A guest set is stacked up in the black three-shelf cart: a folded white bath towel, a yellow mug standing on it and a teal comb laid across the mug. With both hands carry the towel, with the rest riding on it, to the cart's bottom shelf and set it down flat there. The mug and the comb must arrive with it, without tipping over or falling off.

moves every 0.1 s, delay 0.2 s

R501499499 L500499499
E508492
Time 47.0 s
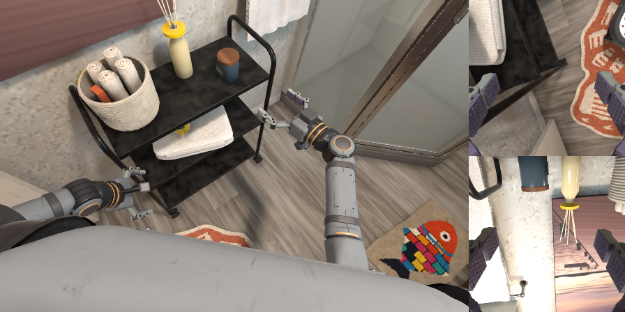C563 R529636364435507576424492435106e553621241 L434674307525590536523530408106e379573237 E510563

E524476
E538462
E538462
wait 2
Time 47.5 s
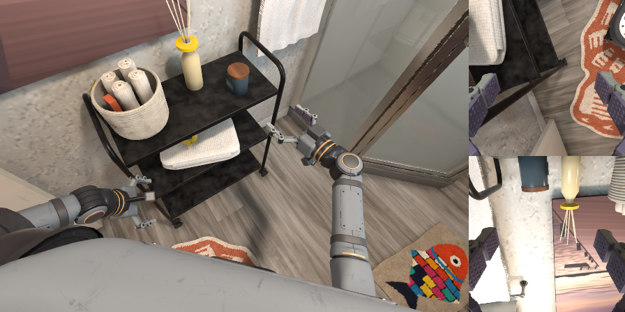C559 R538637360441507580420492441106e554622236 L439675311527590534517530406106e379574244 E514559

hold
hold
hold
hold
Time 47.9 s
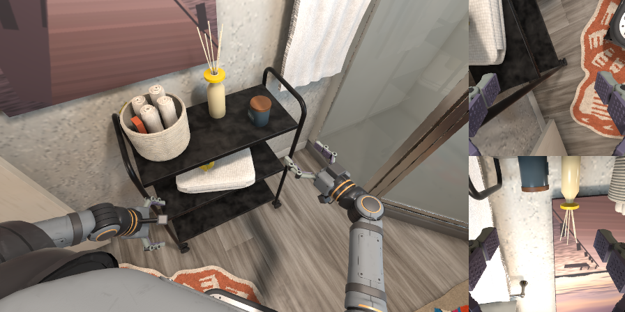C554 R549639355448507585415492448106e554624230 L446677314530590531508530405106e381576254 E519554

hold
R501499501503499496478 L500498499503508505460
R501500503506499492500 L500498499506516510460
R502501505510498487500 L500498500510527517460
R502501506511498484500 L499498501512534522500
R503501507513497482500 L499496502513541526460
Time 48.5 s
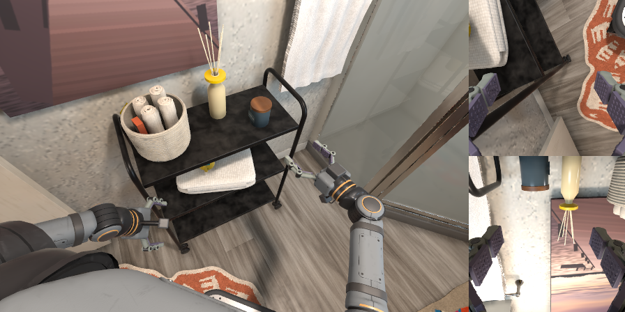C554 R549639356448507585415499448093e554624230 L446677314528591532496534406103e381576253 E519554

R503501508515497479500 L499495502514545529460
R504502509517497477500 L500493504514547530460
R503502509518497476500 L500492505514548531466
R504502509518497475500 L501490506513548532500
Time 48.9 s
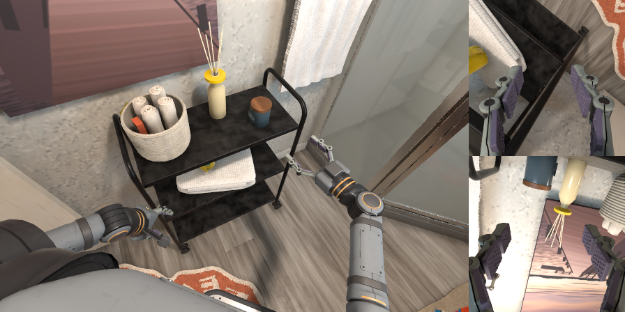C554 R550639358446505584419525447084e556623234 L445676315516592535446538425050e385583246 E519554

R503502509519497474500 L501488507512548533500
R504502509519497474500 L502486508511547534500
R503502509519497474500 L502485509511547535500
R504502508519497474500 L503484510510546536500
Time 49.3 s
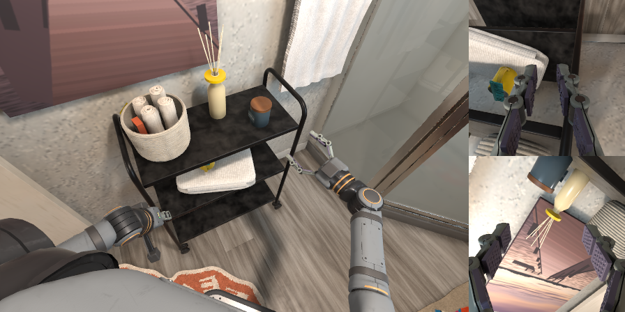C554 R551640362444503583433557453084e558622238 L446673318505590543406519471023e392592237 E519554

R503501508520497474500 L503482510509546537500
R503501507520497474500 L504480511508545539500
R503501507520497475500 L505479512507544539500
R504501507518498476500 L505478513506543540500
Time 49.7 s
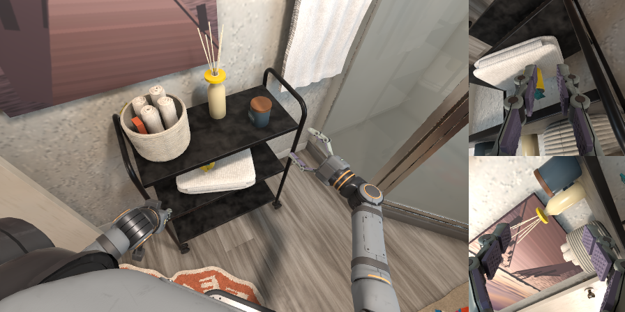C554 R552641365442501581455583466084e560620243 L446668321494585553405479523023e402600228 E519554

R504501506517498478500 L506477514505543541500
R503500505515499480500 L507475515505542542500
R502501504514499482500 L509475516505542543500
R502500503513499485500 L510474516505541544500
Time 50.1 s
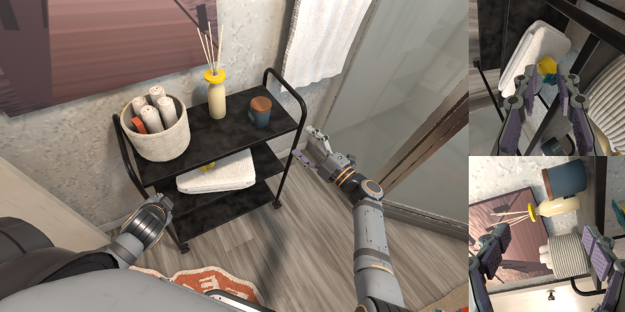C554 R553642367440500580480597484084e562618247 L448661326487576563445441559023e415606220 E519554

R502500503511499487500 L512473517506540544500
R501500501507499491500 L514471519506539544500
L516470520507538545500
L518469521508538546500
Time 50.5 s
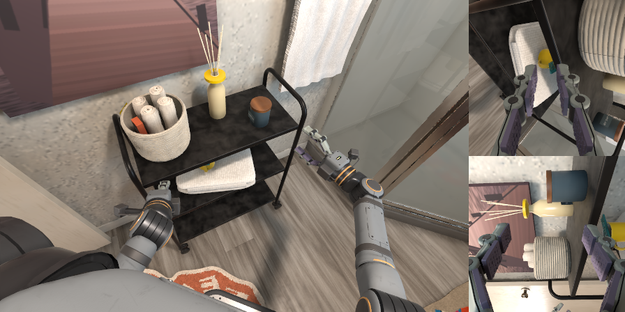C554 R554642369439499579497600498084e564617250 L451652331484565574509426567023e428610215 E519554

R500499499 L520468521510537546500
L523466521512536547500
L525464521513534546500
L527464520515531544500
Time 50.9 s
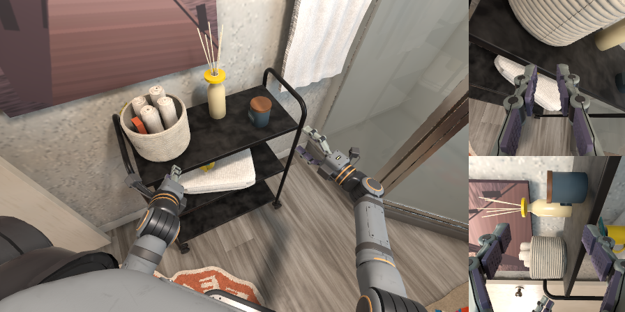C554 R554642369439500579500600500084e564617251 L457643339488550586568442544023e438611213 E519554

L526464518515527540500
L523468514515522535500
L519473510513518528500
L513482506509512518500
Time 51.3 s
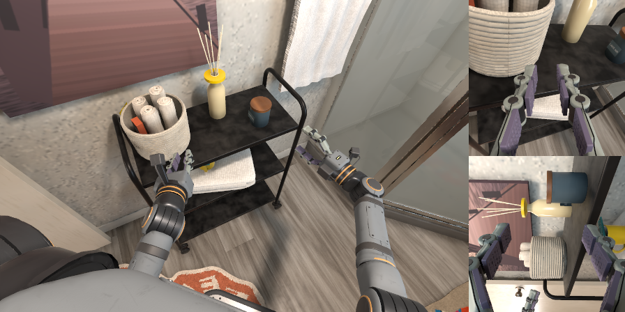C554 R554642369439500579500600500084e564617251 L466631345499533595598480508023e444613213 E519554

hold
hold
hold
L500499499501500500500
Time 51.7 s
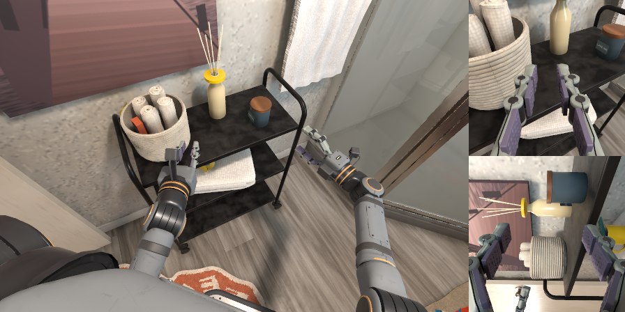C554 R554642369439500579500600500084e564617251 L470626348505524597600500494023e445613214 E519554

hold
hold
hold
hold
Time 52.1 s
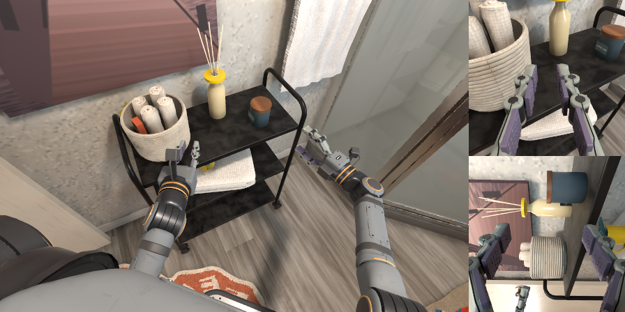C554 R554642369439500579500600500084e564617251 L470625348506523597600500494023e445613214 E519554

hold
R500498499 L500499498
hold
R500498498
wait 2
L499499499
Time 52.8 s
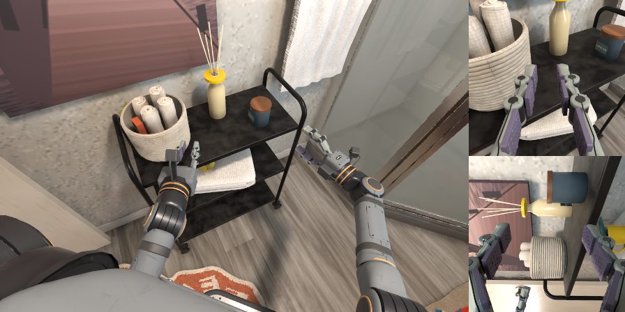C554 R554642369439500579500600500084e564617250 L470626347505523597600500494023e446613214 E519554

hold
R499499499 L499500499
R499502499e500503501 L500502499e500504501
R499506499e500507501 L500506499e500508501
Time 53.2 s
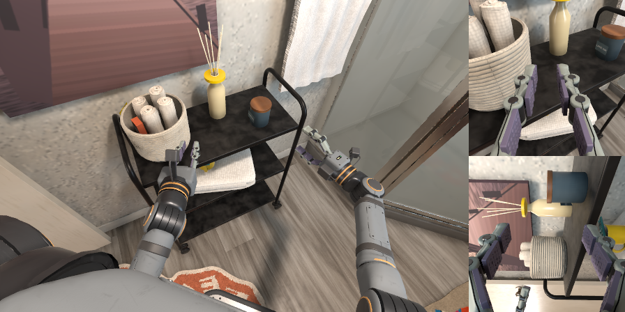C554 R554642369439500579500600500084e564617250 L470625347506523597600500494023e445613214 E519554

R500511499e500512501 L500511499e501513501
R500515500e500516501 L500515500e500518501
R500519500e500521501 L500520499e500522501
R500524500e500524501 L500524499e500526501
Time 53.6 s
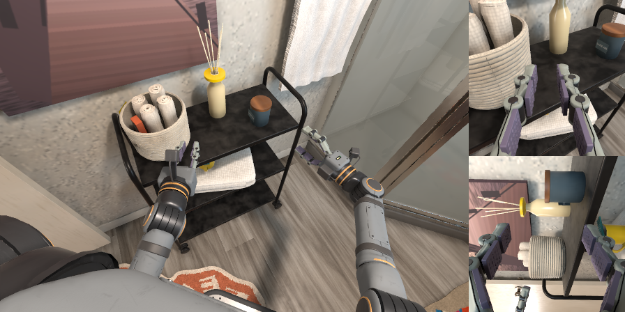C554 R553642369439500579500600500084e564617250 L470626347506523597600500494023e445613214 E519554

R500528499e500526502 L500529499e499528501
R500532499e501526503 L499532499e498528502
R500532499e501526503 L499532499e498528502
R500531499e501526502 L500531499e499528501
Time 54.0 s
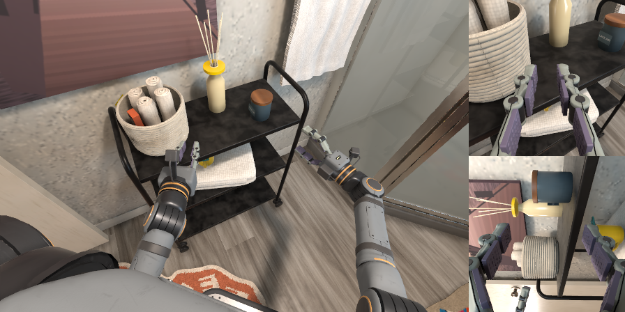C554 R554643369439500579500600500084e564617251 L470626347506523597600500494023e445613214 E519554

R500528499e500527501 L500528499e500528501
R500527499e500527500 L500527499e500528501
R500526499e500527500 L500526499e500528501
R499525499e500527500 L500525499e500528501
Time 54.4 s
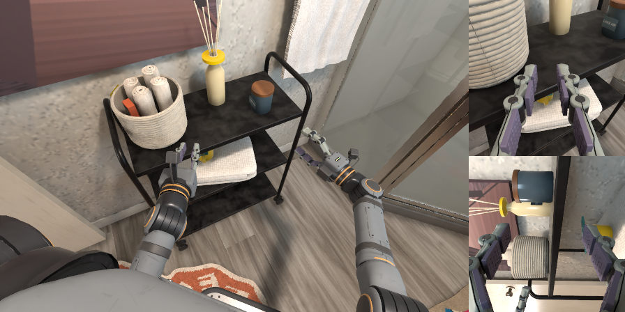C554 R554644369439500579500600500084e564616251 L470627347506523597600500494023e445613214 E519554

R499526499e500527500 L500526499e500528501
R500525499e500527500 L500526499e500528501
R500525499e500527500 L499526499e500528501
R500526499e500527501 L499527500e499528501
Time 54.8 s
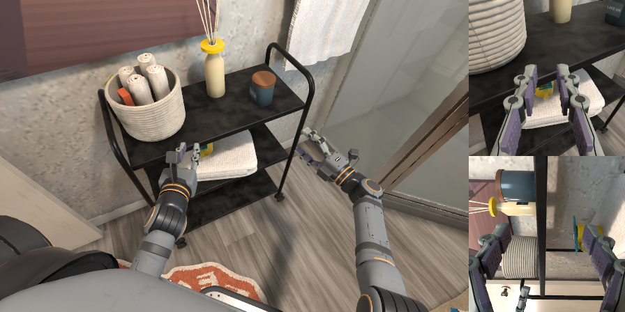C554 R554644369439500579500600500084e564616251 L470627347506523597600500494023e445613214 E519554

R500526499e500527501 L500526500e499528501
R500526499e500527501 L500526499e500528501
R500527500e500527501 L500527499e500528501
R500527499e500528501 L500527499e500528501
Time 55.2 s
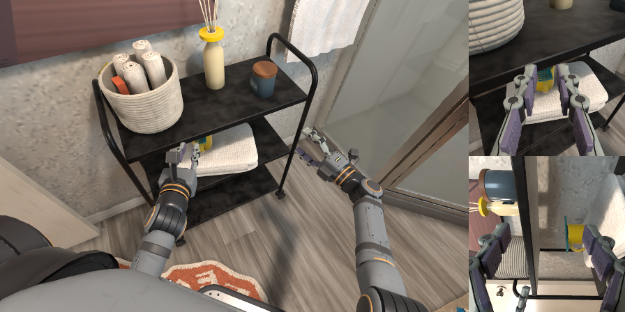C554 R554644369439500579500600500084e564616251 L470627348505523597600500494023e445613214 E519554

R500526499e500528501 L500526499e500528501
R499525499e500528500 L500525499e500528501
R500526499e500527501 L500526499e500528501
R500526500e500527501 L500527499e500528501
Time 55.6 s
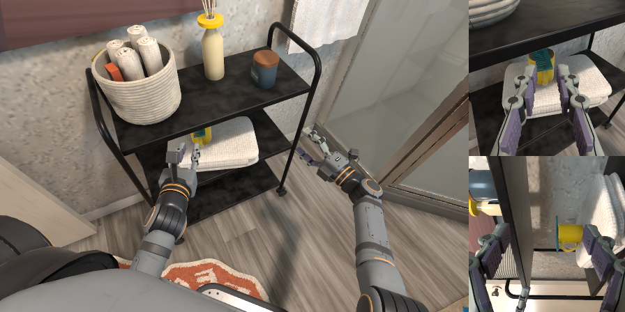C554 R554644369439500579500600500084e564616251 L470627348506523597600500494023e445613214 E519554

R500527500e500527501 L500528500e499528501
R500526500e500527501 L500526500e500528501
R500527499e500527501 L499527499e499528501
R499527499e500527501 L499527499e500528501
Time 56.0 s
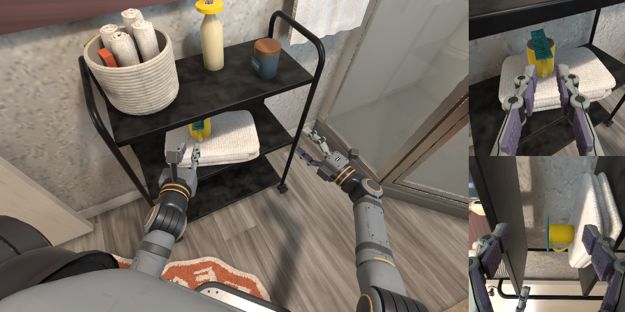C554 R554644369439500579500600500084e564616251 L470627348506523597600500494023e445613214 E519554

R500527499e500527501 L500527499e499528501
R500526499e500527500 L500527499e500528501
R500525499e500527500 L500526499e500528501
R500526499e500527500 L500526499e500528501
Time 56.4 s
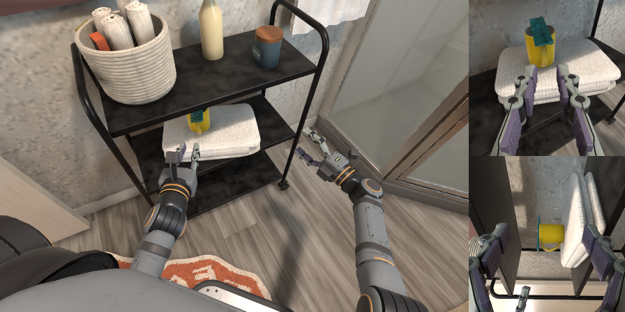C554 R554644369439500579500600500084e564616251 L470627348506523597600500494023e445613214 E519554

R500526499e500527501 L500526499e500528501
R500526500e500527501 L500526500e500528501
R500525500e500527501 L500526500e500528501
R500526500e500527500 L500526500e500528501
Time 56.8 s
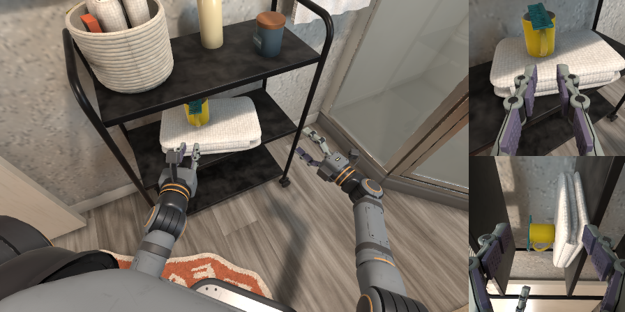C554 R554644369439500579500600500084e564616251 L470627347506523597600500494023e445613214 E519554

R499525499e500528500 L500526499e500528501
R499524499e499528499 L500524499e500528500
R499521499e499529498 L500521499e501528500
R500516499e499524499 L499516499e501523500
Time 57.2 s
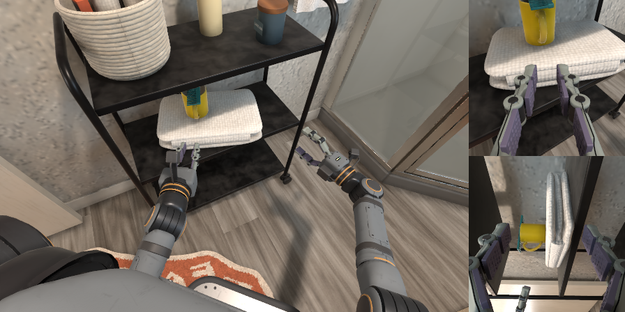C554 R554644369439500579500600500084e564616251 L470627348506523597600500494023e445613214 E519554

R500511500e500517499 L499512499e500517501
R500506500
L500503500
hold
